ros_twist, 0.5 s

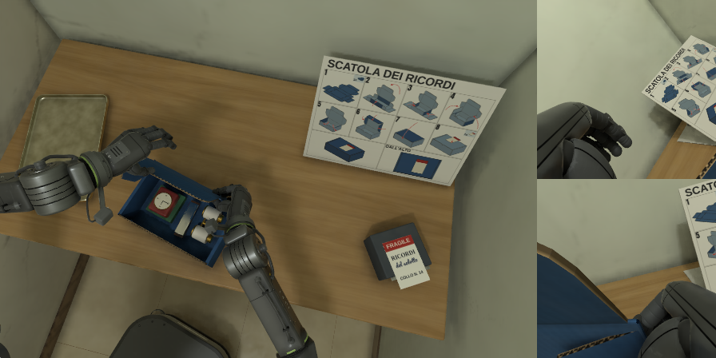R 612 -5 958, 6 82 -58, 100 -9 -3, 2, tips 7 21 104, 17 34 102, 4 38 104, -10 42 101, -23 43 93. L 588 89 1104, 39 -16 -90, -87 25 -42, 54, tips 12 -6 104, 17 -73 105, 3 -73 105, -10 -73 103, -23 -75 92. Base. Camera 446 -238 1769, 29 17 -94, 48 -88 -1

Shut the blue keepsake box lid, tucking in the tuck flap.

right_twist: {linear: {x: 0.018, y: -0.002, z: 0.001}, angular: {x: 0.00, y: 0.00, z: 0.00}}
right_gripper: {position: 0.000}
right_thumb: {thumb_x: 0.000, thumb_y: -0.003, thumb_z: 0.000}
right_index: {index_x: -0.001, index_y: -0.008, index_z: -0.007}
right_middle: {middle_x: 0.001, middle_y: -0.002, middle_z: -0.003}
right_ring: {ring_x: 0.000, ring_y: 0.000, ring_z: 0.000}
right_little: {little_x: 0.000, little_y: 0.000, little_z: 0.000}
left_twist: {linear: {x: 0.001, y: 0.004, z: 0.024}, angular: {x: 0.05, y: 0.03, z: 0.27}}
left_gripper: {position: 0.055}
left_thumb: {thumb_x: -0.002, thumb_y: -0.011, thumb_z: 0.001}
left_index: {index_x: 0.000, index_y: 0.000, index_z: 0.000}
left_middle: {middle_x: 0.000, middle_y: 0.000, middle_z: 0.000}
left_ring: {ring_x: 0.000, ring_y: 0.000, ring_z: 0.000}
left_little: {little_x: 0.000, little_y: 0.000, little_z: 0.000}
cmd_vel: {linear: {x: 0.000, y: 0.000}, angular: {z: 0.000}}
